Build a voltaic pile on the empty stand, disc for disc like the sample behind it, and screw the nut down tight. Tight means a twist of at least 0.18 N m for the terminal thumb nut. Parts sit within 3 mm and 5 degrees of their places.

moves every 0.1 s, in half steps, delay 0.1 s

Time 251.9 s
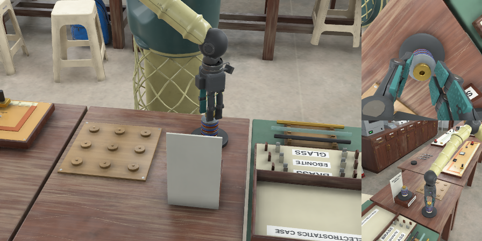C534 R519705569500600500547500412040e426587615

R502500501500396500500e469540485
R502498501500396500500
R501500503500396500500e475538486
R500500500499398502500
R500502500499426502500e487526491
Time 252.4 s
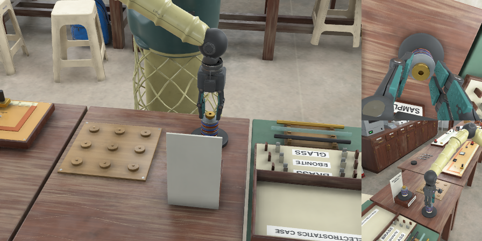C534 R519705569500600500600500491040e418597611

R502500501500468500500
hold
R502498501500500500478
hold
R500500500
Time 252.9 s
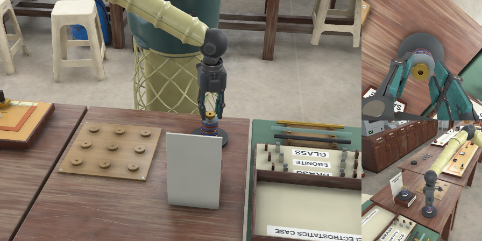C534 R519705569500600499599500515039e416601609

hold
hold
hold
R503500502501544498500
R503502502501588498500e516474508
R503502502500602500500
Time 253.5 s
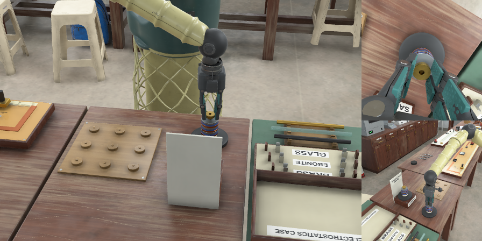C534 R519705569500600500600500492027e417599610

R503502502500604500500e526466512
R503502502500604500500
R501502503501604498500e528462516
R501502503499604497500e530462517
R501502503500606500500
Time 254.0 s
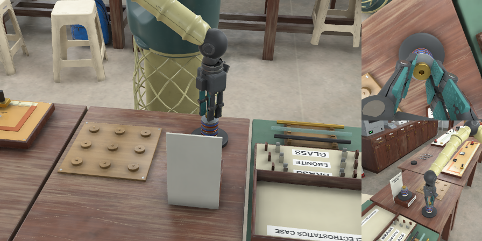C534 R519705569500600500549500413027e424590614

R502502504500604500500e540460519
R502502504500604500500
R502502504500604500500e545460522
R502502504500604500500
R502502504500604500500
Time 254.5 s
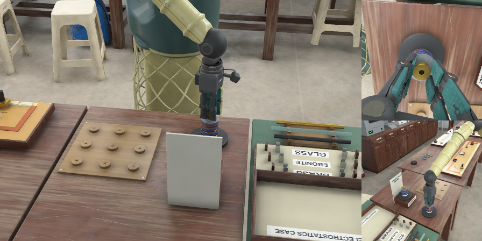C534 R519705569500600500463500407027e434579619

R502502504500606500500e558460528
R502502504500604500500
R502502504500604500500
R502502504500604500500e567470532
R502502504502604501500
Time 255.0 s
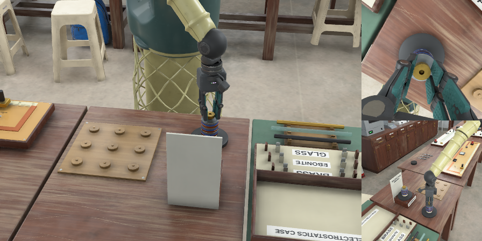C534 R519706569500600499401500490027e450568627

R502502504503604499500
R502502504500604500500
R502502504500604500500e572482535
R502502504500604500500
R502502504500604500500e572490535
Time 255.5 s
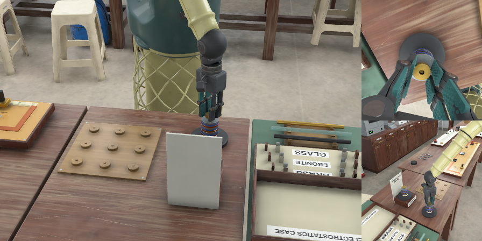C534 R519706568501600500437501577027e468562636

R502502504500604500500
R502502504502602501500
R503502502502596501500
R503502502500562500500
Re514502507
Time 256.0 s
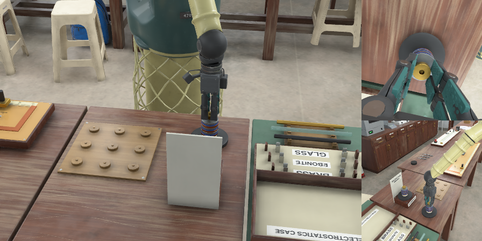C534 R519706568500600500523500597027e487561645

R503502502500504500500
hold
hold
R502500501
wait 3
R500500500
hold
hold
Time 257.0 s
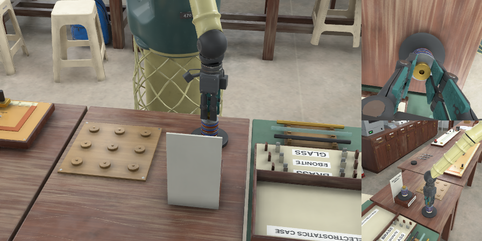C534 R519706568500600500527500596027e489561646

hold
R500500500500500500515
R500500500500500500513
hold
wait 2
R502500501500472500500
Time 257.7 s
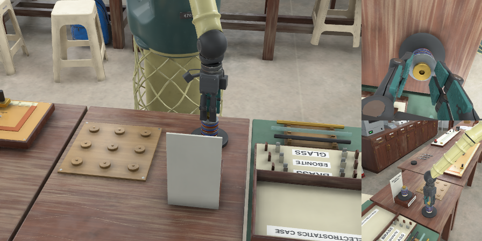C534 R518706568500600500528500596040e489561646

R503500502500430500500
R501500503500404500500
R501500503500398500500e429502466
R502500501499396502500
R500500500499398502500e429510463
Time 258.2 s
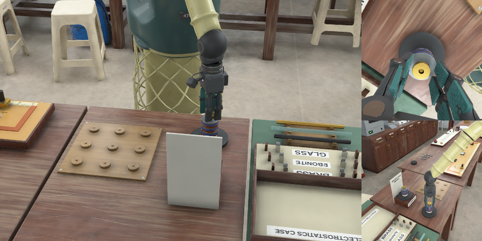C534 R519706569500600500464500593040e477561641

R500500500500398500500
R500500500500398500500
R500500500502398501500
R502498501502398501500e430528464
R502500501500398500500
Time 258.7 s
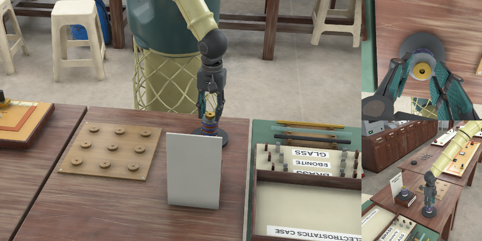C534 R519706569500600500402500521040e458565631

R500502500500398500500e434534466
R500500500500398500500
R500500500500398500500
R502500501500398500500e443540470
R502500501500400500500
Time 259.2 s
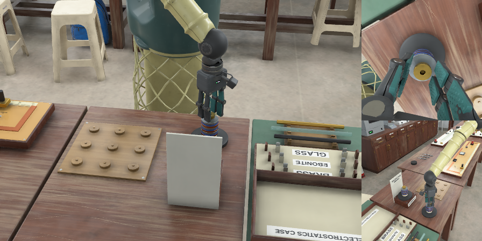C534 R519706569500600500429500429040e440574622

R499500502499396502500e450544474
R500500500499398502500
R500500500500400500500
R502500501502398501500e463542480
R502500501502396501500
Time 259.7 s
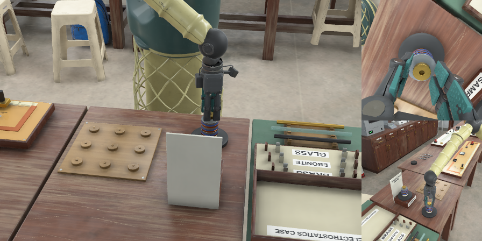C534 R519706569500600499519499402040e427585616

R500502500500396500500e466542483
R500500500500398500500
R501500503500396500500e474538485
R502500501500396500500
R500500500500400500500e479536489
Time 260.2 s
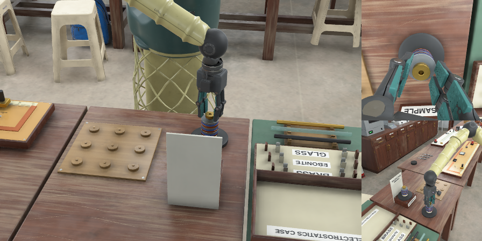C534 R519705569500600500589500453040e419596611

R502500501500426500500
R499500502500466500500
hold
R502500501500500500478
hold
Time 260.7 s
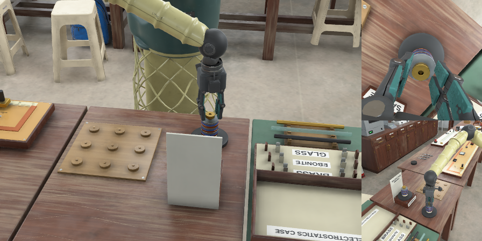C534 R519706569500600500599500516040e416601610

hold
hold
hold
hold
R503500502500544500500e508488503
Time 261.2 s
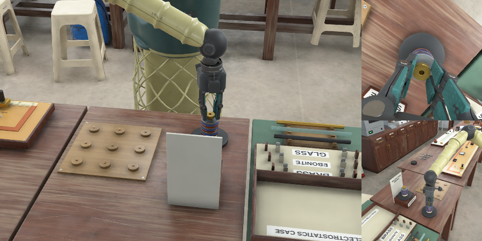C534 R519706569500600500599500516027e416601610

R503500502500588500500
R503500502500604500500e522468510
R503500502500606500500
R501500503500604500500
R501502503498606499500e528462516
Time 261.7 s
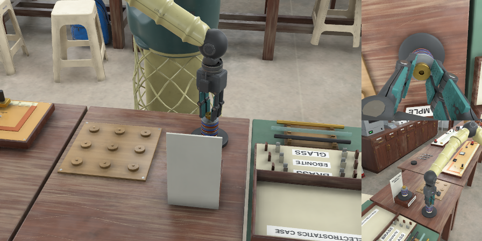C534 R519706569500600500579500438027e420595612

R501502503498604499500
R501500503501604498500
R501500503501606498500e537460520
R501500503500604500500
R501500503500604500500e546460521
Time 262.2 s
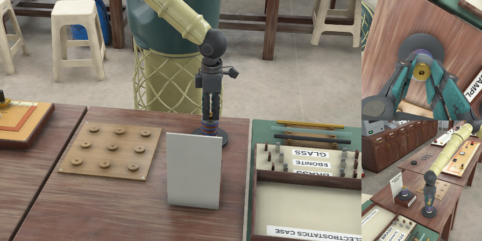C534 R519706569501600500491500400027e429584616

R501502506502604501500
R501500506502604501500
R501500506500604500500e556462527
R501500506500604500500
R501500506500606500500
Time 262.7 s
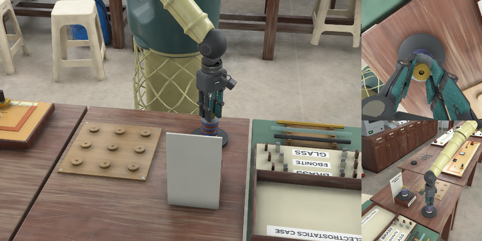C534 R519706569501600499412500452027e442573623

R501500506502604501500
R501500506502604501500e566474531
R501500506500604500500
R501500506500606500500
R504500505500606500500
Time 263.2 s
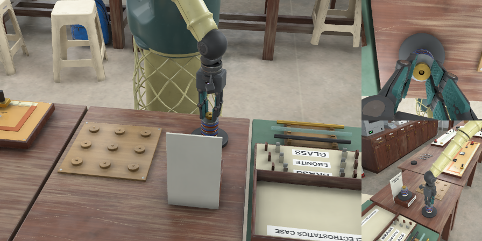C534 R519706568500600499412501547027e459564632

R504500505500604500500e569486533
R502500504500604500500
R502500504501604498500
R502500504500604500500
R504500505500596500500
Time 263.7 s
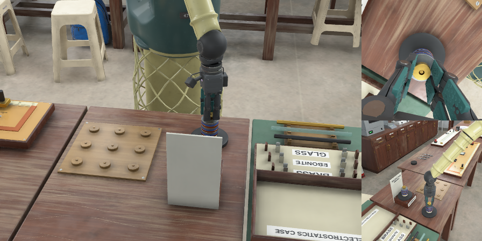C534 R519706568501600500491501600027e478561641

R502500504500560500500
R502500504500522500500
hold
hold
R500500500
hold
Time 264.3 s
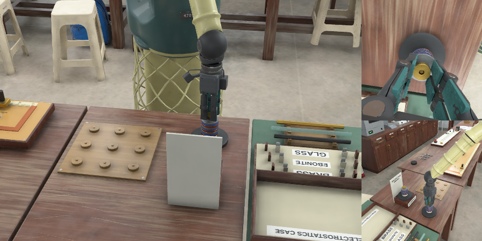C534 R519706568500600499527501596027e489561646

hold
hold
R502500501500500500514
R502500501500500500513
hold
hold
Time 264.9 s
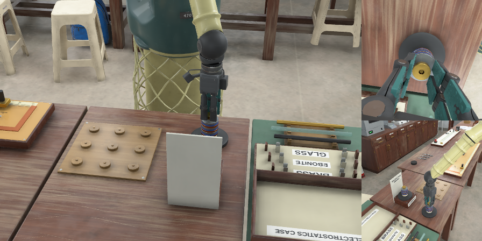C534 R519706569500600499527501596040e489561646

R500498500500484500500
R501500503502444501500
R501500503502410501500
R502500501500398500500e428502465
R500500500500396500500
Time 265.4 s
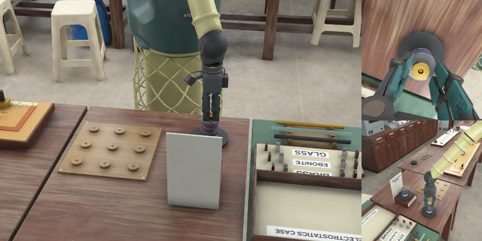C534 R519706569500600500489500599040e482561643

R500500500500398500500
R502500501500398500500e428512465
R502500501500398500500
R500500500500398500500
R500498500500398500500e429524466
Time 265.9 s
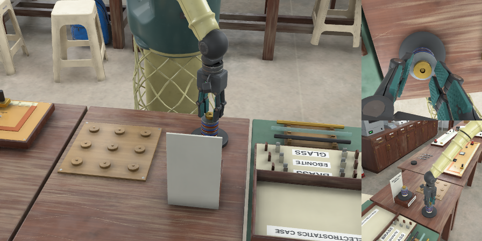C534 R519706569500600500411500545040e462564633

R500500500500396500500
R500500500500398500500
R500500500500398500500e437536468
R502500501499398502500
R499500502499398502500e443540470
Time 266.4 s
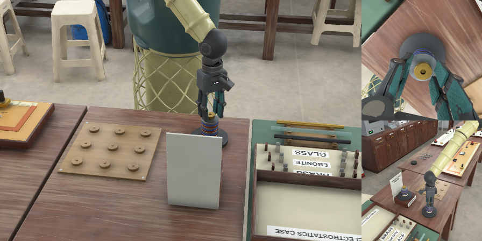C534 R519706569500600500413500450040e444572624

R501500503500398500500
R500502500502398501500
R500500500502398501500e456544476
R502500501500398500500
R502500501500398500500e458542480
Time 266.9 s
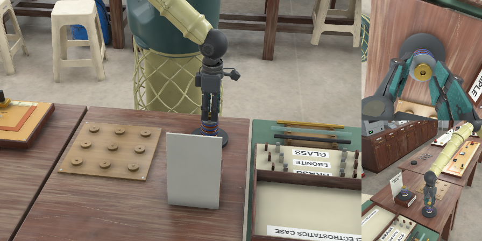C534 R519706569500600500494500400040e430583617

R502500501500396500500
R500502500500396500500e466540483
R502500501500398500500
R502500501500398500500e473538487
R501500503499398502500
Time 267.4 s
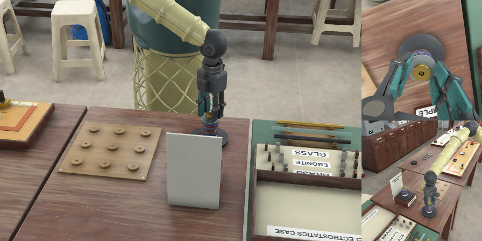C534 R519706569500600500580500440040e421593612

R500500500499398502500e477536487
R502500501500414500500
R500500500502454501500
R500500500500488500500
hold
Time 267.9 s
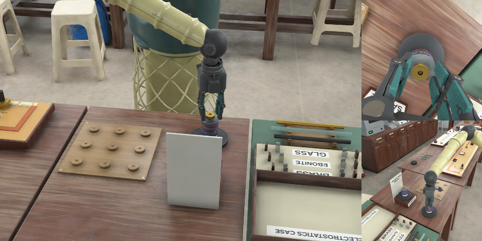C534 R519706569500600500599500515040e416601609

R501500503500500500478
R500500500
hold
hold
hold
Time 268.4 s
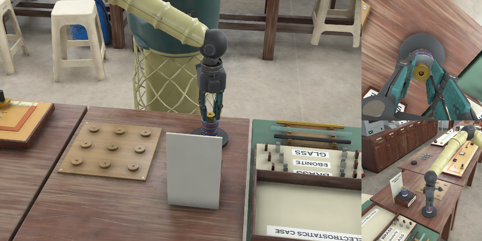C534 R519706569500600500599500515028e416601609

hold
R503500502500546500500e507488504
R503500502500590500500
R503500502498604499500e521466511
R502502501498606499500
R502502501501606498500
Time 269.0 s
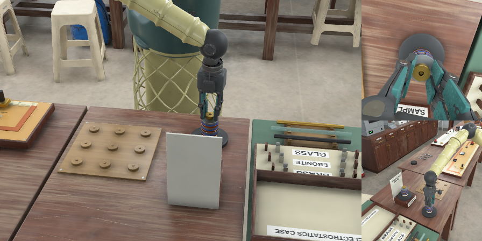C534 R519706569500600499593500463028e419597611

R501502503501606498500e526464515
R501502503500608500500
R499502504500606500500e534460517
R499502504500606500500
R499502504500606500500e541460522
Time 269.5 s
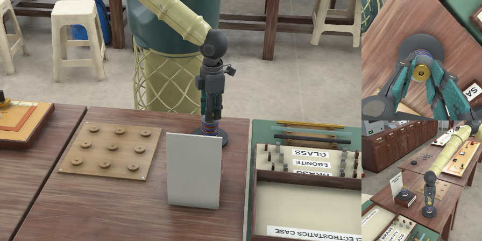C534 R520706569500600500518500402028e427586615

R498502506500606500500
R498502506500606500500e550458526
R500504507502606501500
R500504507502606501500
R500504507502606501500e561464528
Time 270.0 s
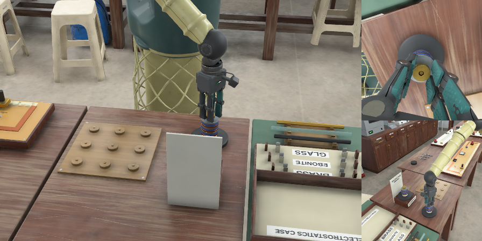C534 R519706568501600499427500432028e440575622

R502504508503606499500
R502504508503606499500
R502504508503606499500
R503504507502606501500e569476533
R503504507502606501500
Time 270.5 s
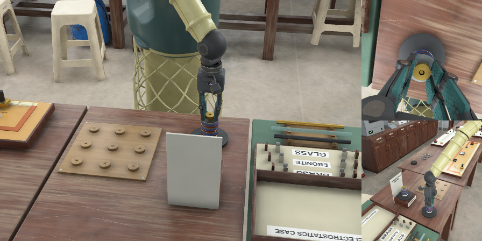C534 R519706569501600499403501526027e457565630

R503504507502606501500
R504504505500604500500
R504504505500598500500e567492532
R504504505502588501500
R504504505502578501500
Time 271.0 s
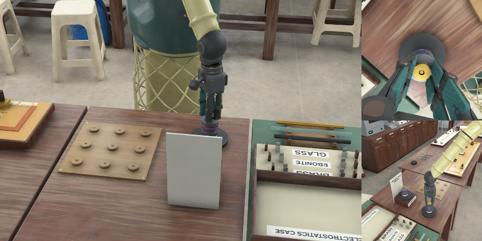C534 R519706568500600499467501595027e475561639

R504504505500566500500
R504504505500542500500
R504504505500524500500
R504504505500516500500
R504504505500514500500
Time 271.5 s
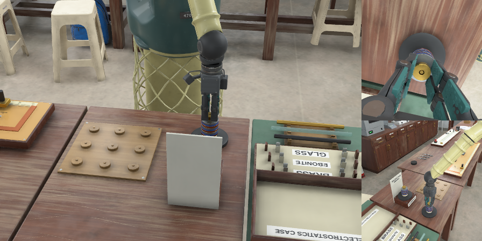C534 R519707568500600499517501599027e486561645

R504504505501512498500
R504504505503512499500
hold
hold
R504504505501522498500e508502503
